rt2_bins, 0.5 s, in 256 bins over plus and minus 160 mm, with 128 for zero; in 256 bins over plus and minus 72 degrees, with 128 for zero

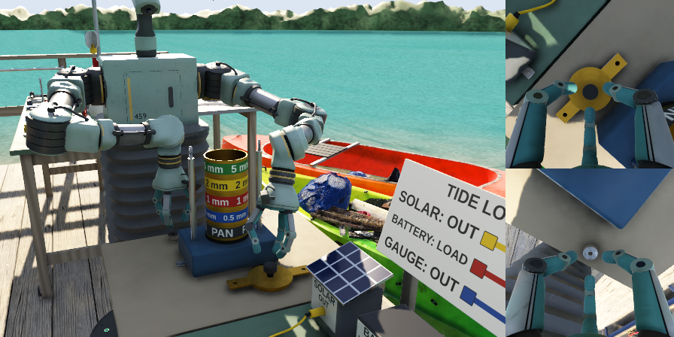R 353 -13 61, 0 0 -100, 6 -100 0, 44, tips 0 -30 147, 26 15 146, -26 15 146. L 643 147 80, 26 -26 -93, -30 -94 18, 46, tips 0 31 147, 27 -15 146, -27 -15 146. Base. Camera 1502 -247 579, -88 36 -31, 38 93 0

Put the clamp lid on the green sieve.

0 128 128 128 128 128 128 176 128 128 128 128 128 128 128 128 128 128 128 102 131 131 128 213 128 119 128 121 132 128 135 132 128 128 128 128
